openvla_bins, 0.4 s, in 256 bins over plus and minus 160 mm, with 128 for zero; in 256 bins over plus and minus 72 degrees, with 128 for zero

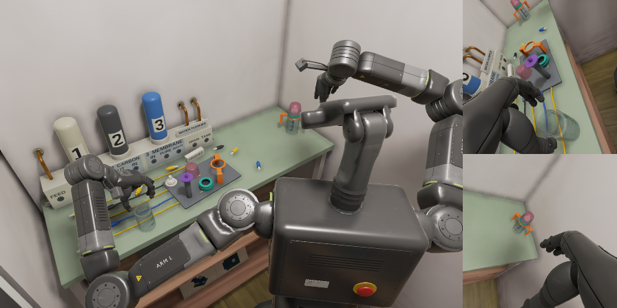R 282 -156 961, 2 76 65, 12 -64 76, 96, tips 15 -12 123, 21 106 124, 4 106 125, -13 107 122, -28 104 102. L -283 144 935, 2 76 65, -66 50 -56, 61, tips 15 -9 125, 24 -84 126, 6 -85 125, -10 -40 66, -22 -39 60. Base. Camera 1703, -1 -76 -65

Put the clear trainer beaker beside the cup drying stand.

128 128 128 128 128 128 255 128 128 128 128 128 128 128 128 128 128 128 128 128 128 128 128 129 128 128 129 128 161 128 128 128 128 128 128 128 128 128 128 128 128 128 128 128 128 128 128
